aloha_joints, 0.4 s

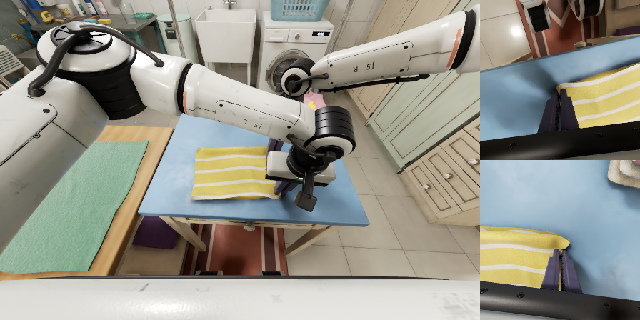R joints 113 22 -127 93 -65 60 61, 484 -103 814, 0 7 -100, -7 -99 -7, 5. L joints 100 -11 -102 92 -90 81 -85, 358 -114 815, 16 5 -99, 11 99 6, 6. Torso joints 267. Base. Head 0 52. Camera 144 0 1229, 62 0 -79, 0 -100 0
[1.739, -0.184, -1.778, 1.599, -1.562, 1.408, -1.480, 0.04, 1.980, 0.387, -2.209, 1.616, -1.127, 1.050, 1.064, 0.04, 0.267, 0.000, 0.000, 0.000, 0.001, 0.909]

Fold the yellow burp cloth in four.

[1.762, -0.152, -1.750, 1.632, -1.539, 1.421, -1.474, 0.05, 2.005, 0.381, -2.193, 1.617, -1.112, 1.075, 1.072, 0.05, 0.267, 0.000, 0.000, 0.000, 0.001, 0.909]
